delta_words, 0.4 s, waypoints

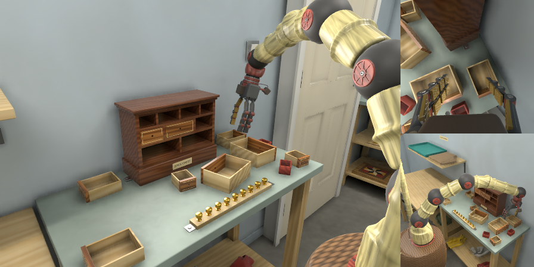R 158 355 1051, -25 96 -9, -28 1 96, 95. Base. Camera 462, 0 35 94, 100 0 0

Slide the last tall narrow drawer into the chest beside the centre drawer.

R right 21 down 25 away 77 tipaway 3 ccw 20 tipright 4 B500500500
